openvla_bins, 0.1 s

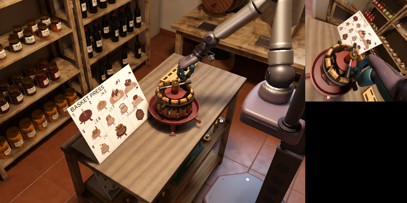R 166 -114 1533, -1 76 65, -99 10 -13, 0, tips 14 47 120, 27 51 126, 5 54 126, -10 42 60, -22 40 54. Base. Camera 1119, 0 -76 -65

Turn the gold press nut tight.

122 142 112 128 128 128 0 129 137 123 126 123 126 127 123 125 128 128 128 128 128 128 128 128 128
